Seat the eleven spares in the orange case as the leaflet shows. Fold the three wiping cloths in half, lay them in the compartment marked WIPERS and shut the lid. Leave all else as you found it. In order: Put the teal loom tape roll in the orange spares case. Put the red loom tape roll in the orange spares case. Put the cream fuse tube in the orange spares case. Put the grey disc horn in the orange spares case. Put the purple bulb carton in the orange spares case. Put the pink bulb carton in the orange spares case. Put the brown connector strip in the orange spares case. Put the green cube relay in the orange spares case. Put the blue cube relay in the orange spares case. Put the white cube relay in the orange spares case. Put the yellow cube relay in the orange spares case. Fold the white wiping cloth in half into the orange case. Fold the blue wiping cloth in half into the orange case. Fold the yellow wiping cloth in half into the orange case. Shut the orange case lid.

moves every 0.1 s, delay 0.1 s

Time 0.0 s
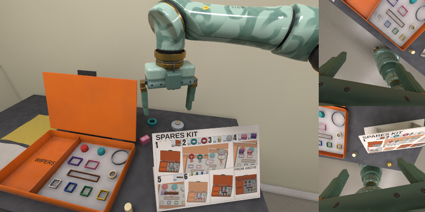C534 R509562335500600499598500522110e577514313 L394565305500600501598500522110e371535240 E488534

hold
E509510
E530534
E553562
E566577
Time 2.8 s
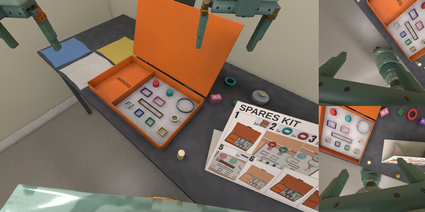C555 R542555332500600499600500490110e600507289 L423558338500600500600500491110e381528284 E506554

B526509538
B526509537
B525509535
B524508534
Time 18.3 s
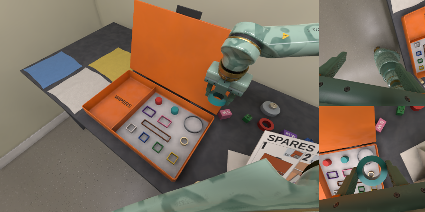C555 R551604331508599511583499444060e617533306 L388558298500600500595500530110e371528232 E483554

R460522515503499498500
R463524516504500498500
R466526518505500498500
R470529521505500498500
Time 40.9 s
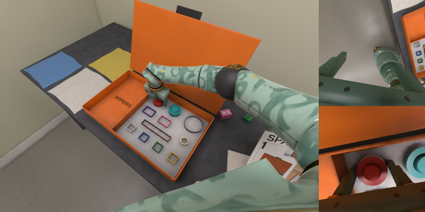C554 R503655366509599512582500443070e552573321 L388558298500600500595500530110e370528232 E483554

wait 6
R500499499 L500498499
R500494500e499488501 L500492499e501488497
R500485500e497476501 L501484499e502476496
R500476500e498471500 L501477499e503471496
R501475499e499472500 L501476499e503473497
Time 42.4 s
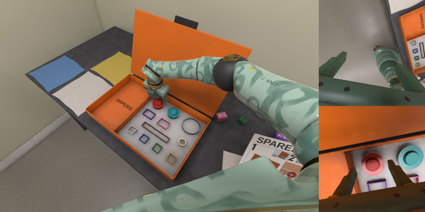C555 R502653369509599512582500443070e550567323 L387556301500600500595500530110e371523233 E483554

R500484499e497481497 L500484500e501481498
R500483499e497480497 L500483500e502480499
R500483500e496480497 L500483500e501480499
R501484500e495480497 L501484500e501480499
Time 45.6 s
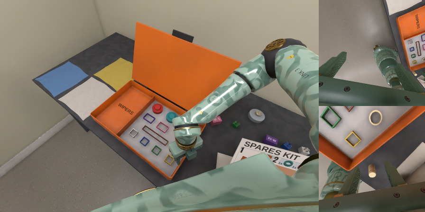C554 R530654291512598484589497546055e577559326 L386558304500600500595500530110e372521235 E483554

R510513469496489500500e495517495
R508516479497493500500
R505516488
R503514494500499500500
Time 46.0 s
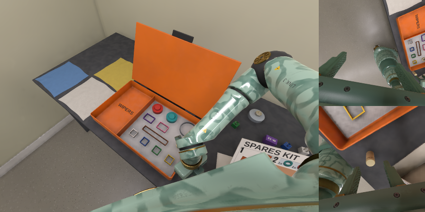C554 R535660278514597481580500561052e574566324 L386558304500600501595500530110e372521235 E483554

R502508497
hold
hold
R500500500
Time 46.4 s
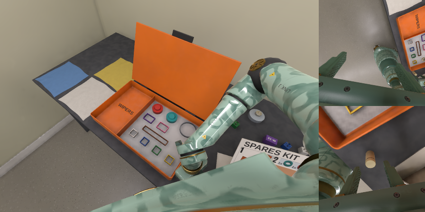C554 R535664276515597481579500561052e574569323 L386558304500600501595500530110e372521235 E483554

R500502500
R499504499
R499505498
R500505499
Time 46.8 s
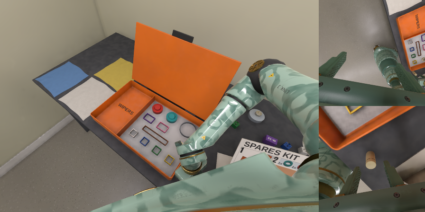C554 R535666276515597481579500561052e573570323 L386558304500600501595500530110e372521235 E483554

R500505499
R500505498
R500505498
R501505499
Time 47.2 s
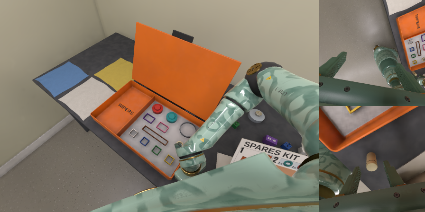C554 R535668275515597481579500561052e573571322 L386558304500600501595500530110e372521235 E483554

R501505499
R501505499
R501505499
R501505498
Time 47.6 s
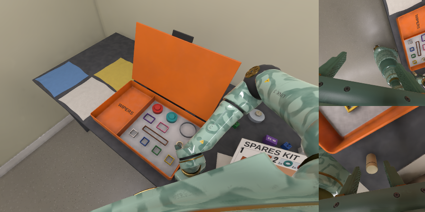C554 R535670275515597481579500561052e572573322 L386558304500600501595500530110e372521235 E483554

R501505498
R501505499
R501505499
R501505499
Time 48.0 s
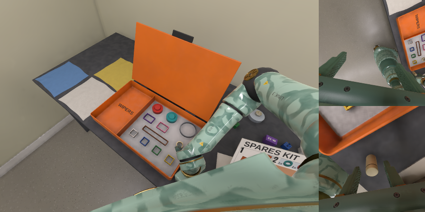C554 R536673274515597481579500561052e572575321 L386558304500600501595500530110e372521235 E483554

R501505499
R500504499
R500502499
hold
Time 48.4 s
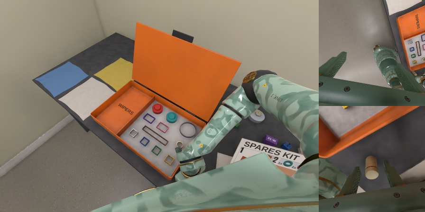C554 R536675274515597481579500561052e572576320 L386558304500600501595500530110e372521235 E483554

hold
R500500500500501500496
hold
R500499500500500500496
hold
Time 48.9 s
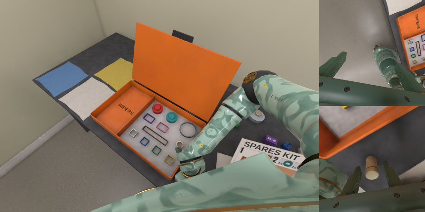C554 R536675274515597480580500561048e572576320 L386558304500600501595500530110e372521235 E483554

R500500500500500500496
hold
R500500499500500500496
hold
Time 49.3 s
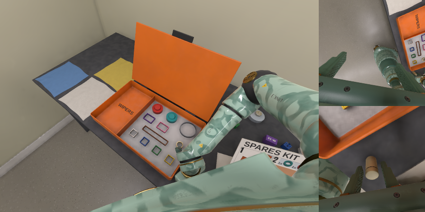C554 R536675274515597480579500561040e572576320 L386558304500600501595500530110e372521235 E483554

R501499500500500500496
hold
R500500500500500500496
hold
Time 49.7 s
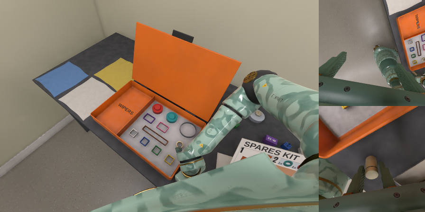C554 R536675274515597480579500561032e572576320 L386558304500600501595500530110e372521235 E483554

R500500499500500500496
hold
R500500500500500500496
hold
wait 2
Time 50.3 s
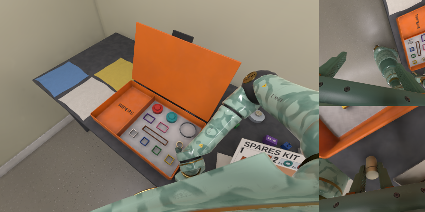C554 R536675274515597480579500561025e572576320 L386558304500600501595500530110e372521235 E483554

R500494501
R499488501
R499482501
R499476502
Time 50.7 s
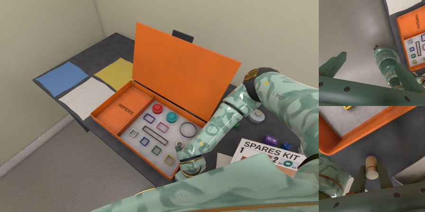C555 R536671274514597480579500561025e572574321 L386558304500600500595500530110e372521235 E483554

R499469504
R498466507
R496470515
R495478525
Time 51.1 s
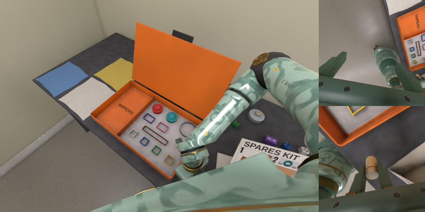C554 R535658277514597481579500561025e574566324 L386558304500600501595500530110e372521235 E483554

R494487532
R494495536
R494499537
R493499538e505496500
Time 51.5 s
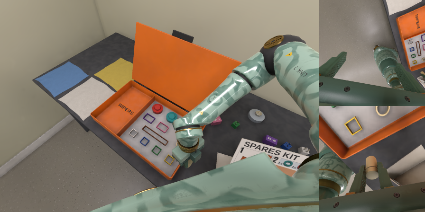C555 R532653292515597480579500561025e576556327 L386558304500600501595500530110e372521235 E483554

R493499538e506502498
R494501537e500500500
R495508534e495502501
R496515530e492508500
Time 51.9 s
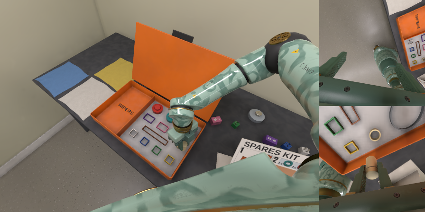C554 R529654308515597480579500561025e577555327 L386558304500600501595500530110e372521235 E483554

R498520520
R500522511
R501519505
R501513503
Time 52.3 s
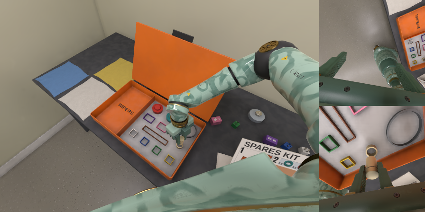C555 R528663316515597480579500561025e574560326 L386558304500600501595500530110e372521235 E483554

R501506501
hold
hold
hold
R500501500
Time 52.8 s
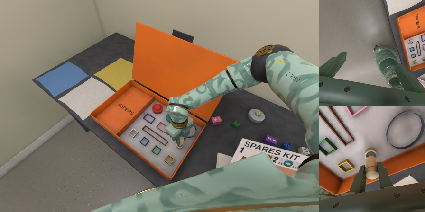C554 R528665316515597480579500561025e573562326 L386558304500600501595500530110e372521235 E483554

R500502500
R500503499
R501504499
R501505499
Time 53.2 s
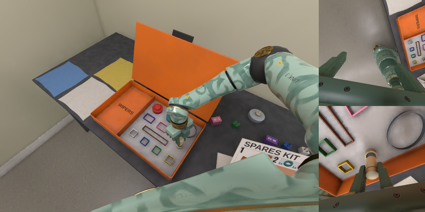C555 R528666316515597480579500561025e573563326 L386558304500600500595500530110e372521235 E483554

R500505500
R500504500
R500504500
R500505500
